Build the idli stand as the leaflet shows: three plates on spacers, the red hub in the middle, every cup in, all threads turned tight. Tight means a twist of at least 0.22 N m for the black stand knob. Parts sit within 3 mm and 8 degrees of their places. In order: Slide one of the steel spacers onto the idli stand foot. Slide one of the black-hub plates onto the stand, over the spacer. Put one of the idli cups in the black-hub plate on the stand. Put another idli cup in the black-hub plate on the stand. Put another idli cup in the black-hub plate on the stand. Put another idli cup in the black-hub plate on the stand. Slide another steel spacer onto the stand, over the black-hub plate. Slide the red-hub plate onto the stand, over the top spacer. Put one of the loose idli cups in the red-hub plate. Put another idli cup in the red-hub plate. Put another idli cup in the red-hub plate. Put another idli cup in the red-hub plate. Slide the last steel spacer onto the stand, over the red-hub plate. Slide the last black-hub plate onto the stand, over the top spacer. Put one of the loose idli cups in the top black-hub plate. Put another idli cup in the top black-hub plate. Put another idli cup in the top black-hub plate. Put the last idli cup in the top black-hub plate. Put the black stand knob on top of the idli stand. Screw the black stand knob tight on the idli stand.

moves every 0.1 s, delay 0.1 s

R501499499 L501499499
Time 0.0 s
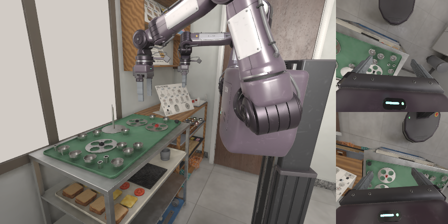C516 R524533526500600500485500401110e595466499 L475533422500600500485500401110e534454358

R501497499 L501497499
R501491499e498492501 L501491498e499492502
R501483498e499483501 L501483498e498483501
R502476498e498478500 L501477499e499479501
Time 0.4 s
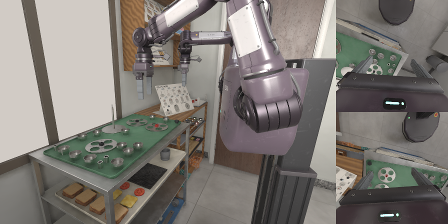C516 R524530526500600500485500401110e594464498 L475530422500600500485500401110e534453358

R502472499e497477498 L502473499e500480502
R501475499e497478499 L501475498e500480502
R500479499e497479501 L501479499e499480502
R500480499e498480501 L501481499e498480502
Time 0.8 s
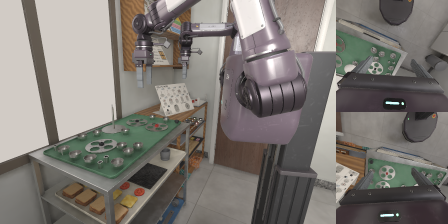C516 R524519526500600500485500401110e594454498 L475519422500600500485500401110e534443358

R501479499e498479500 L501479499e498480502
R502479498e499480501 L501479498e498480501
R502483498e500482504 L501483498e497481501
R501491498e499489504 L501491499e496487502
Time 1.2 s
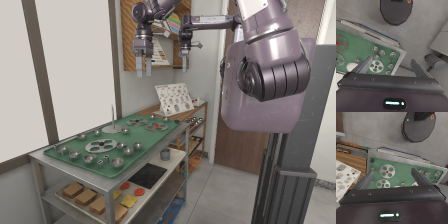C516 R524511526500600500485500401110e594445498 L475511422500600500485500401110e534434358

L501498499
hold
hold
hold
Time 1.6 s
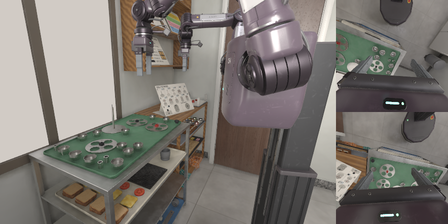C516 R524510526500600500485500401110e594442499 L475510422500600500485500401110e534431358

hold
B503497495
B511490484
B520481470
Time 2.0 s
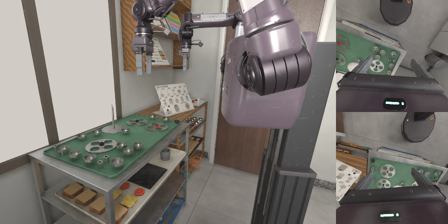C516 R525509527500600500484500401110e595442499 L475509423500600500483500401110e533431359

B529472458
B536464447
B540459439
B542456435
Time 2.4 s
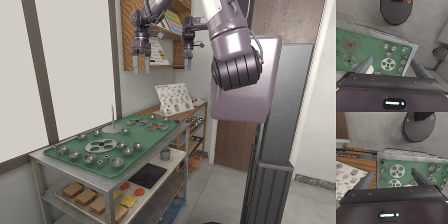C516 R532509550500600500470500405110e597442511 L468510454500600500470500405110e519431379

B543456434
B541458436
B537462442
B532467450
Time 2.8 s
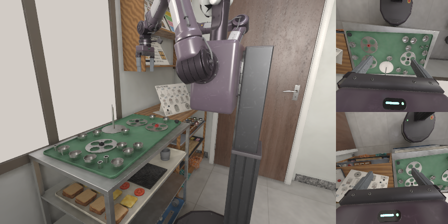C516 R549510580500600499452499412110e605442528 L467510499500600499452500412110e502431414

B526474461
B518483474
B508493488
hold
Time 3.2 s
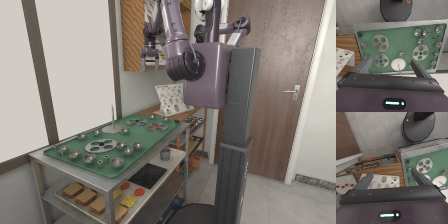C516 R560510594500600499443499418110e612442537 L471510522500600499443499418110e496431437

hold
hold
hold
hold
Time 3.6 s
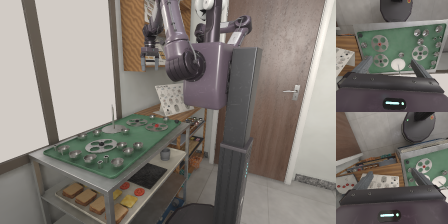C516 R560509592500600500443500418110e612442537 L471509520500600500443500418110e495431438

hold
hold
L501498495
hold
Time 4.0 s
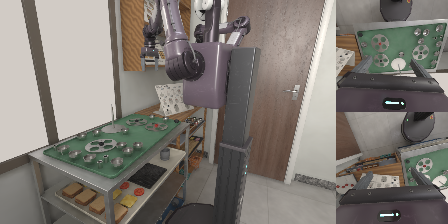C516 R560510594500600500443500418110e611442538 L471510522500600500443500418110e495431439

hold
R501501501 L500500500
R503504503499500501500
R506507503499499503500
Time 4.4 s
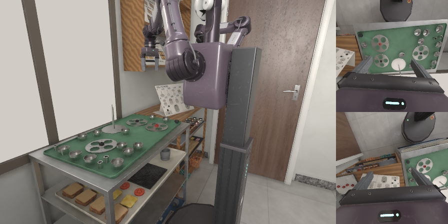C516 R560510594500600500443500418110e611442538 L471510522500600500443500418110e495431439

R508511504499498505500
R510516506498497506500e516518512
R511522508497496507500e518524516
R509529509497494508500e519529517
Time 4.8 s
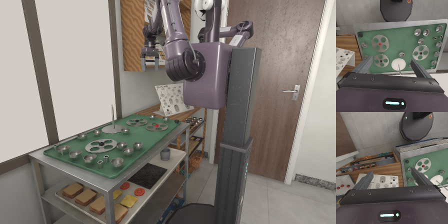C516 R564516597492600497446493416110e617447540 L471509522500600500443500418110e495431439

R505536508496493509500e518534519
R500541505496491509500e516538521
R494546502496489509500e513542523
R486550498496486509500e508544525
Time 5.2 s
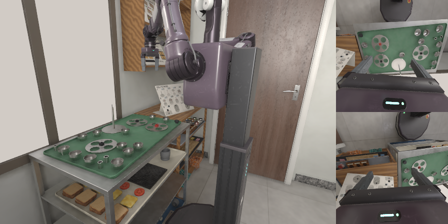C516 R565533601479597489459481411110e626462548 L471510522500600500443500418110e495431439

R478552494497484509500e502547527
R470552490498482509500e496548527
R462550487499480508500e488547528
R457547485501479507500e479543528
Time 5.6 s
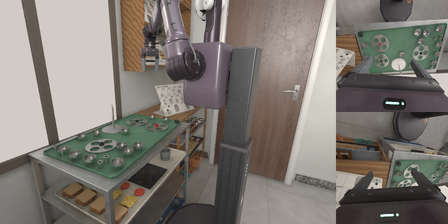C516 R554557599470593477486472405110e628482559 L471510522500600500443500418110e495431439

R454542483504479506500e475539526
R453537481505478505500e470533524
R453530481507477504500e465526522
R456525481508478502500e464520520
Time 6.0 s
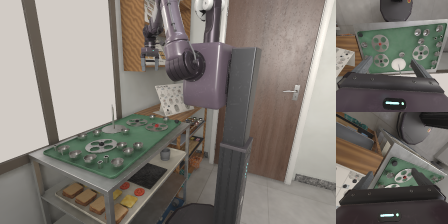C516 R533575592471592472521478405110e617499571 L470510522500600500443500418110e495431438

R459519483509479502500e463513518
R464514485509480502500e465508514
R469510488509482501500e467504511
R475507490509485500500e470500509
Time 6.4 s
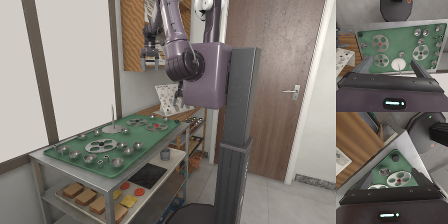C516 R517583587477594475548489413110e602506578 L470510522500600500443500418110e495431438

R480505493508488500500e476499506
R486503495506491500500e482498504
R491501496504494500500
R495499497502497501500
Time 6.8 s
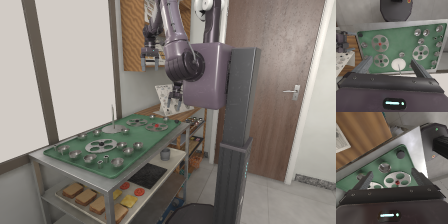C516 R507586584482597482565499424110e592505582 L470510522500600500443500418110e495431438

R499499498501499500500
hold
hold
hold
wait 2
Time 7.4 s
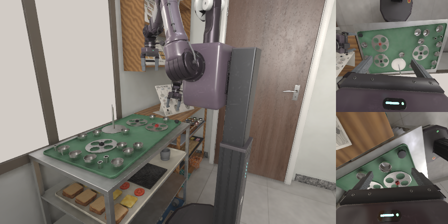C516 R506586584482597484566500425110e590505582 L471510522500600500443500418110e495431438

R501498498
hold
R501499498
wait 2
R492500497500499500500 L494504494
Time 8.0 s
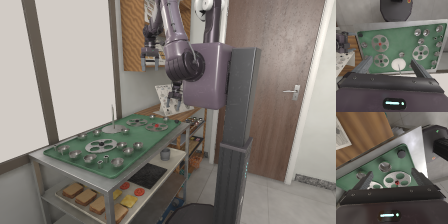C516 R507586584482597484566500425110e591505582 L471510522500600500443500418110e495431438

R483502495501497500500 L485510489
R472504493503492498500 L473517483500497499500
R464506491505486496460e448494502 L464523478500494499460
R465505492508480495460e443483499 L459528474499490498460
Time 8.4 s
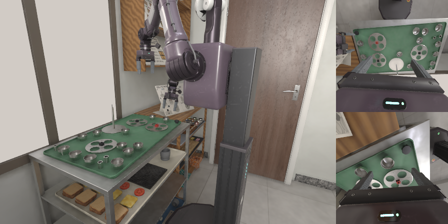C516 R500587582484597484571500429110e582506583 L464514518500600500444500417110e492431437

R471503495510475494460e444477494 L458529473499485497460e464512499
R476503496511473494500e447476489 L461528473498479495500e455520496
R476503497512473496460e453483486 L463526474498474494460e455524496
R476503497512473497460e459491485 L465524477498471494460e459524494
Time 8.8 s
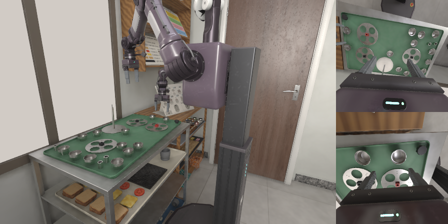C516 R484590580498600496593500464086e558497581 L443528507508600498469501405080e478436435

R476503497512473498460e464495484 L468523479499470493463e462526492
R474503497513474500470 L468522480500470493500e465526489
R473502497513474501500 L468522480501470493500e468526487
R472502496512473502500e478502488 L469522481502470493500e471528484
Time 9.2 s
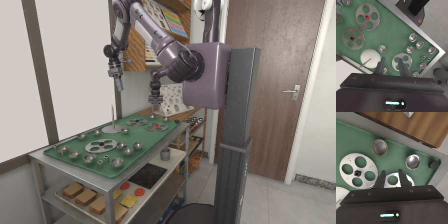C516 R472592580499599514600501504035e543493576 L428539498519598503515500401036e461447431

R472503496512473503500 L468522482503470494500e470533481
R472503495512473505500 L468521483503470494500e470538477
R471502495511473506500 L468520483504470494500e473541476
R471502495510473507500 L468521482505470495500e479540474
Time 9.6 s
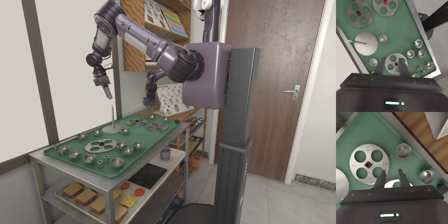C516 R459593579485595529590500545035e535493571 L413549491525595517558500418036e448460421

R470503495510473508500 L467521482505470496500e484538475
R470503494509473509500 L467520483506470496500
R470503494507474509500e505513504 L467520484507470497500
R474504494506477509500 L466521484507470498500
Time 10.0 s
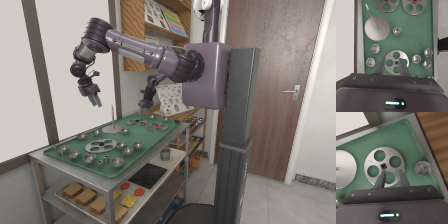C516 R447595577465588532568500574035e533493570 L399557485521592533585500448036e440476408

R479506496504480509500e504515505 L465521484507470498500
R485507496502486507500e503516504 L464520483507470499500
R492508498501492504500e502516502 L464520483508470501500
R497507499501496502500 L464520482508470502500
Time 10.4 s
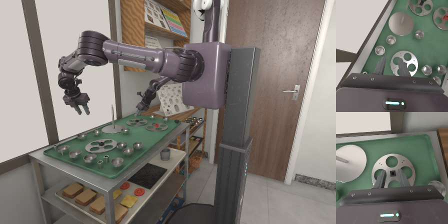C516 R436598575446580525542500591035e536499572 L381568477502587550600499497036e439488397

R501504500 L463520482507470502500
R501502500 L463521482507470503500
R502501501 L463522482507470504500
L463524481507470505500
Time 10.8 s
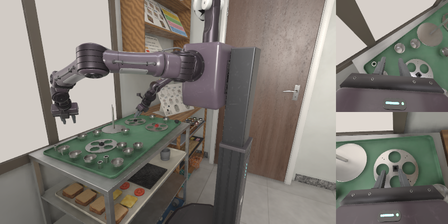C516 R435600575445580525540499592035e536501572 L366577470479581554593499537036e441497389

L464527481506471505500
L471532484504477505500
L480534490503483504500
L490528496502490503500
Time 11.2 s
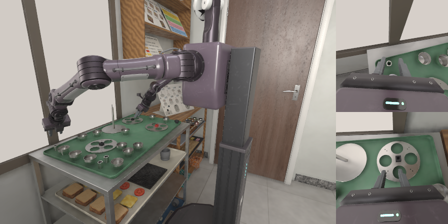C516 R436600575445580525540499592035e536501572 L348592460451575545568499574036e441506390

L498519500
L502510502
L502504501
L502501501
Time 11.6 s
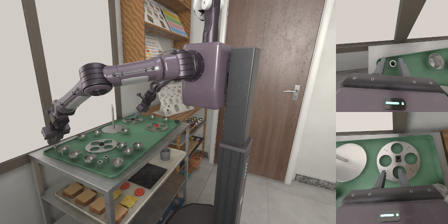C516 R436600575445580524540499592035e536501573 L346600460447573543563499578036e440512393

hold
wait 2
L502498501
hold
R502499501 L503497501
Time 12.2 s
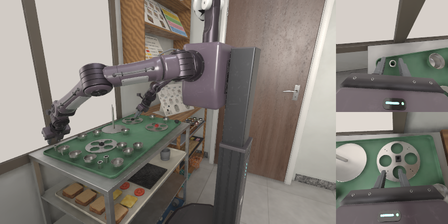C516 R436600575445580525540499592035e536501572 L346600460447573543563500578036e440512393

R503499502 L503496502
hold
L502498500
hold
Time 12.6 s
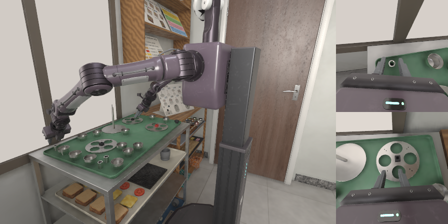C516 R436600575445580524540499592035e536501573 L347599460447573543563500577036e440512393

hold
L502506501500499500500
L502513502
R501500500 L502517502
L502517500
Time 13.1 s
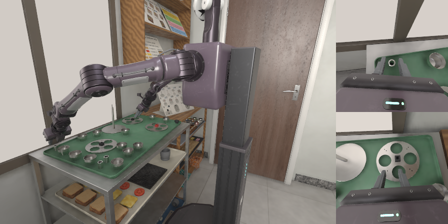C516 R436600575445580525540499592035e536501573 L347603461447573543563499578036e440513395

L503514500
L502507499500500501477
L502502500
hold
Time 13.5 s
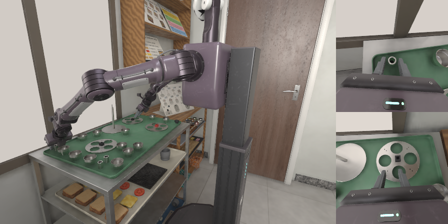C516 R436600575445580524540499592035e536501573 L347609461447573543563500578036e440517397

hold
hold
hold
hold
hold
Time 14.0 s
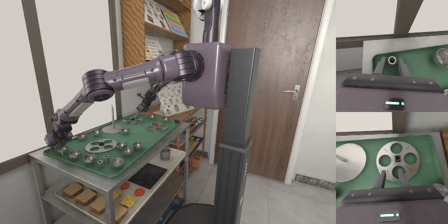C516 R436600575445580525540499592035e536501573 L347609461447573543563500578031e440517397

hold
hold
R501499501 L501497500
R497497504 L502489501
R492495509 L504480505500502500500
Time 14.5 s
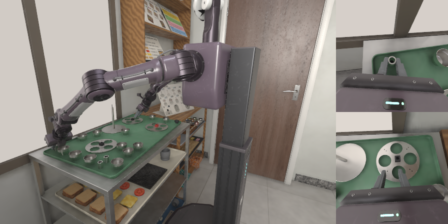C516 R436600576445580524540499592035e536501573 L347609461447573543563500578022e440517397

R485493516 L511470516500508500500
R481492521499500501500 L519465527500513500500e496481498
R481493520 L525466538500518500500
R486497516500500500500 L530469545500522500500
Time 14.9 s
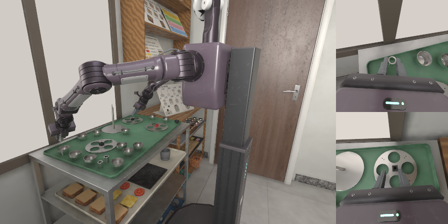C516 R428597583444580524540500592035e533502571 L353596469453573550573500568022e440510393

R492503508 L532470549500524500500
R499507503 L533471549500525500500
R502506501 L534472548500525500500
R502502501 L533472547500524500500
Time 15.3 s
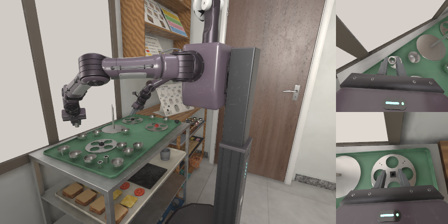C516 R425599586445580524540500592035e530505568 L365585487471573562591500542022e438504396

R501501500 L533472547500523500500
L533472547500523500500
L533472546500522500500
L532472545500519500500
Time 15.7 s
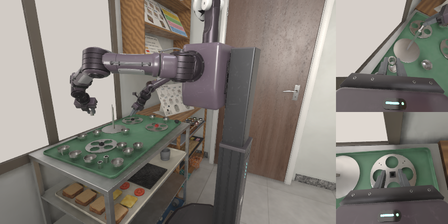C516 R425600586445580524540500592035e529506568 L381572510498573568600500503022e436499407

L529474542500513500500
L525478536500507500500
L518484525500503500500
L512489515
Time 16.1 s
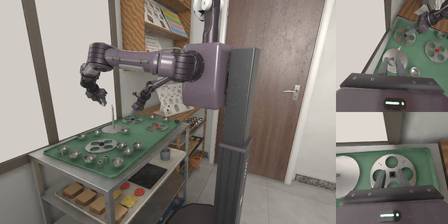C516 R425600587445580524540500592035e529506568 L392563526509573568599500486022e436493420

L507494508e501496511
L504496504
L502497501
hold
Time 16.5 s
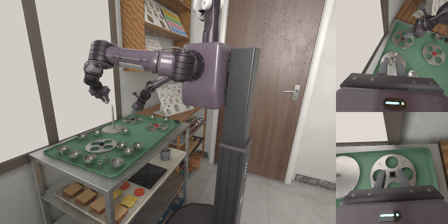C516 R425600587445580524540500592035e529505568 L396560531510573567599500485022e436491423

hold
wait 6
L501500498
hold
hold
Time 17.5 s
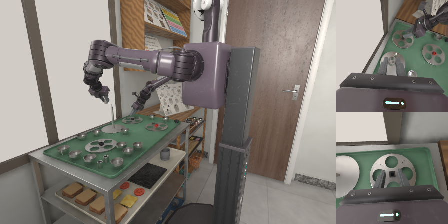C516 R425600587445580524540500592035e529505568 L395560531510573567599500485022e436491422

hold
L506499506
L510500514
R502499500 L514502520
L515504521
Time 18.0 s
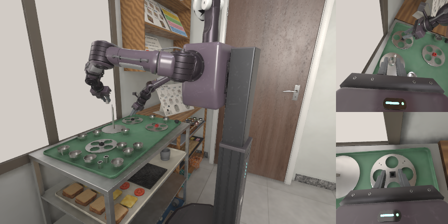C516 R425600586445580524540500592035e529505568 L397560533510573567599500485022e437491424

L510509513
L504514504
L501515499
L501515498
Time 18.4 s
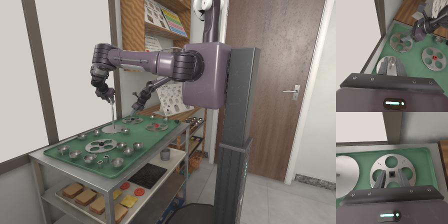C516 R425600587445580524540500592035e529505568 L401564539510573567599500485022e437494429

L501515499
L502518499
L501530497
L501538498
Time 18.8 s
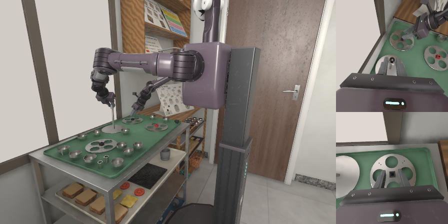C516 R425600587445580524540500592035e530505568 L401572540510573568599500485022e437498430

L501543498
R501500499 L501544498
R501505499 L501544498
R501512499 L501541498
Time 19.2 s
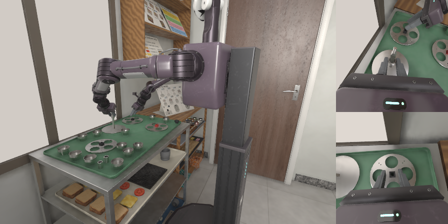C516 R425600587445580524540500592035e529505568 L401590540510573568599500485022e438508434

R501516499 L501533498
R501516499 L501523497
R502512499 L501513497
R502507499 L501507497
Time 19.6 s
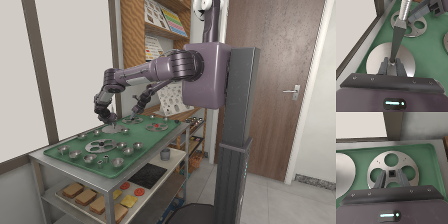C516 R425607587445580524540500592035e528510566 L401605540510573568599500485022e441518440

hold
hold
R501498499500500500478 L501499498500500500512
R501499499
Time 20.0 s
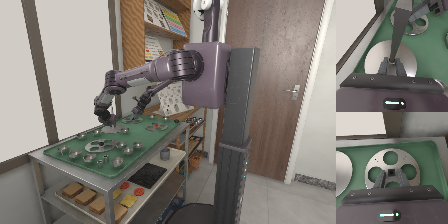C516 R425609587445580524540500592035e528511566 L401608540510573568599500485022e442519440

hold
L501498498
hold
hold
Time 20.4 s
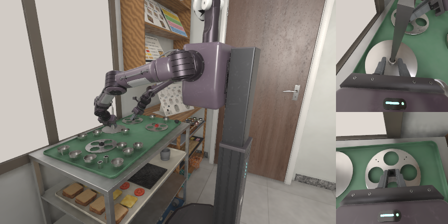C516 R425609586445580524540500592021e527512565 L401608539510573568599500485034e442520440

R501497499 L502497499
R501491499 L502491496499501500500
R501481498500500500504 L501485490
R499468493 L502483475497501501500
